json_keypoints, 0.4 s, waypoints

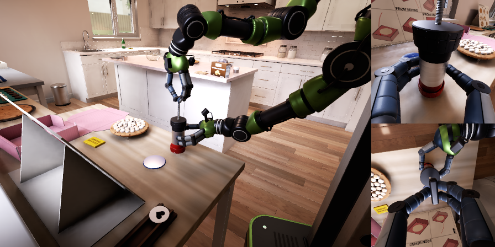R 609 126 214, -11 5 -99, -91 40 12, 8, tips 0 -11 145, 12 14 146, -12 14 146. L 605 125 61, 86 47 -22, 48 -88 1, 43, tips 0 30 145, 12 -29 146, -12 -30 146. Base. Camera 412 744 417, 24 -87 -42, -96 -28 3
{"right": {"points": [621.7, 120.2, 333.2, 621.8, 120.8, 212.4, 596.4, 132.0, 215.7], "thumb": [0.0, -11.2, 144.6], "index": [11.5, 13.7, 146.1], "middle": [-11.5, 14.0, 146.0]}, "left": {"points": [502.1, 68.5, 87.4, 619.8, 97.1, 60.7, 589.8, 151.9, 60.4], "thumb": [0.0, 30.0, 144.7], "index": [11.5, -29.2, 145.7], "middle": [-11.5, -29.9, 146.1]}, "base": [0.0, 0.0, 0.000]}

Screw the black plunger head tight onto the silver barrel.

{"right": {"points": [608.3, 112.7, 330.8, 609.1, 116.8, 210.5, 606.8, 136.5, 212.8], "thumb": [0.0, 7.9, 135.4], "index": [11.5, -2.4, 139.3], "middle": [-11.5, -3.5, 138.5]}, "left": {"points": [502.3, 68.4, 87.9, 616.5, 103.4, 61.3, 593.5, 145.5, 61.0], "thumb": [0.0, 8.2, 137.7], "index": [11.5, -10.7, 140.2], "middle": [-11.5, -11.6, 141.3]}, "base": [-0.1, 0.0, 0.000]}
